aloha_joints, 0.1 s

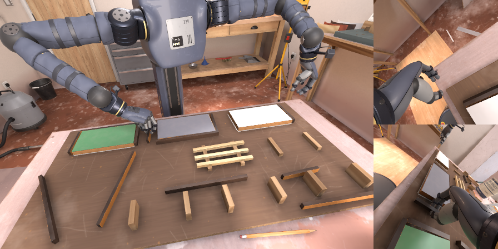R joints 56 97 -97 132 110 -21 -61, 294 -268 33, 6 13 -99, 42 90 14, 5, tips 15 35 124, 24 55 125, 6 55 125, -10 43 56, -22 42 51. L joints 103 75 -119 106 77 -76 104, 457 411 78, -15 -40 -90, -30 -85 43, 31, tips 15 -24 124, 23 -70 126, 6 -69 125, -10 -40 66, -21 -39 60. Torso joints 632. Base. Camera 850 -361 482, -70 34 -63, 48 88 -6
[1.790, 1.301, -2.074, 1.843, 1.346, -1.322, 1.808, 0.32, 0.015, -0.024, 0.124, 0.023, -0.070, 0.126, 0.006, -0.069, 0.125, -0.010, -0.040, 0.066, -0.021, -0.039, 0.060, 0.970, 1.689, -1.699, 2.302, 1.914, -0.364, -1.068, 0.05, 0.015, 0.035, 0.124, 0.024, 0.055, 0.125, 0.006, 0.055, 0.125, -0.010, 0.043, 0.056, -0.022, 0.042, 0.051, 0.632, 0.000, 0.000, 0.000]

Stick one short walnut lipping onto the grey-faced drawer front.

[1.790, 1.301, -2.074, 1.843, 1.346, -1.322, 1.808, 0.32, 0.015, -0.024, 0.125, 0.023, -0.069, 0.126, 0.006, -0.070, 0.125, -0.010, -0.040, 0.066, -0.021, -0.039, 0.060, 0.970, 1.690, -1.699, 2.302, 1.916, -0.365, -1.069, 0.00, 0.015, 0.046, 0.120, 0.023, 0.050, 0.123, 0.006, 0.049, 0.122, -0.010, 0.043, 0.055, -0.022, 0.041, 0.051, 0.632, 0.000, 0.000, 0.000]
